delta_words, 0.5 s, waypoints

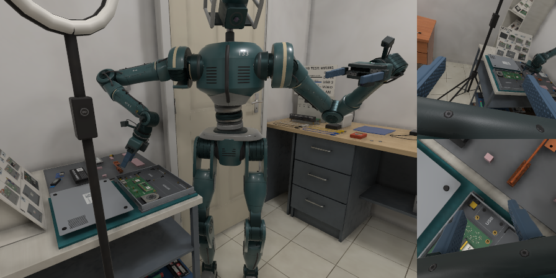R -345 347 914, -52 85 2, 3 0 100, 60. L 412 18 728, -92 15 -36, -38 -11 92, 110. Base. Camera 1234, 0 27 96, 100 2 0

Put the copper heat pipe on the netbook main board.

R left 89 down 19 away 128 tipnear 1 ccw 34 tipleft 3 B500500500
